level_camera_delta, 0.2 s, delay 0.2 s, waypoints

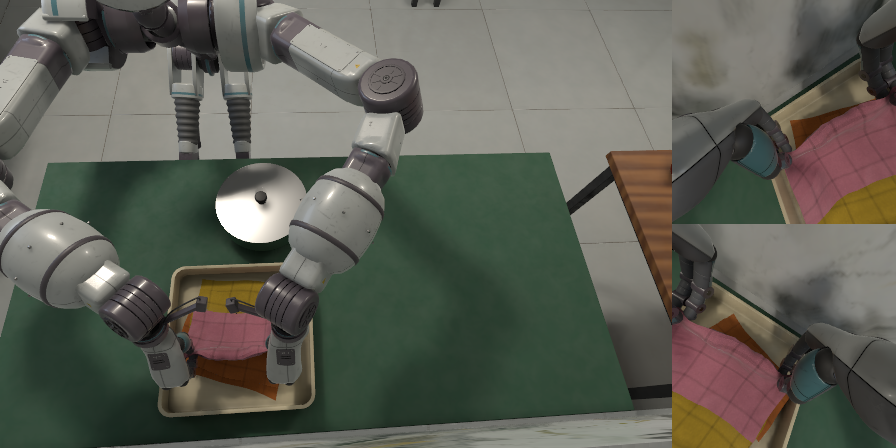R -268 949 132, -1 94 33, 6 33 -94, 0, tips 22 53 150, 29 71 154, 6 67 152. L -64 944 139, -2 95 33, -6 -33 94, 0, tips 23 -52 151, 30 -71 154, 6 -65 152. Base. Camera 1850, 5 90 42, 100 -5 0

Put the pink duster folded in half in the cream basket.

R503518472499500500500t503520491i500483493m500496498 L502522475501500500500t502478490i499517493m500504498 B500500500
